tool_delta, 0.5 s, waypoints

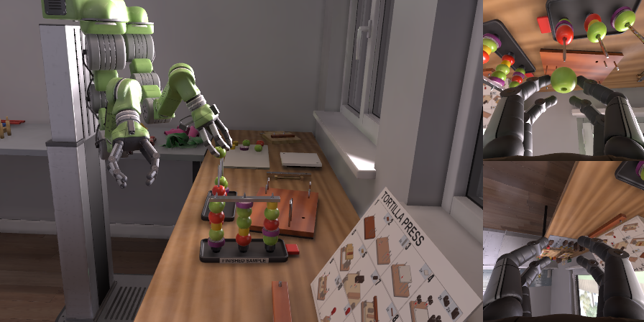R -246 339 944, 25 72 -65, 93 0 36, 44, tips 18 -30 147, 18 30 147, -18 30 146, -18 -30 147. L -50 348 1273, 52 85 -9, 18 -1 98, 36, tips 19 26 146, 18 -26 146, -18 -18 144, -18 18 145. Base. Camera 585, 1 29 96, 100 -2 0

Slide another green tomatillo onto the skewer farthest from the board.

R500500500500500500501t500500500i500500500m500500500r500500500 L523501536500500500485t500495499i500508498m500500500r500500500
